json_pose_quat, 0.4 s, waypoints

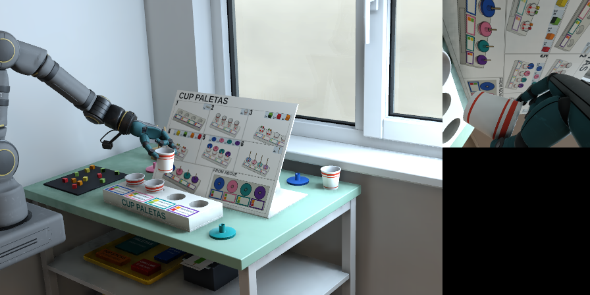R 429 -220 150, -17 -82 -55, 98 -21 0, 30, tips 13 9 105, 13 67 106, 5 37 60. Base. Camera -685 -1383 640, 72 63 -29, 64 -76 -6
{"arm": {"position": [0.429, -0.220, 0.150], "rotation": [0.299, 0.682, 0.555, -0.371], "gripper": 0.030, "thumb": [0.013, 0.009, 0.105], "index": [0.013, 0.067, 0.106], "middle": [0.005, 0.037, 0.060]}, "base": [0.000, 0.000, 0.000]}

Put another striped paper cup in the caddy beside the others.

{"arm": {"position": [0.417, -0.256, 0.101], "rotation": [0.289, 0.697, 0.536, -0.379], "gripper": 0.027, "thumb": [0.013, 0.011, 0.105], "index": [0.014, 0.065, 0.106]}}
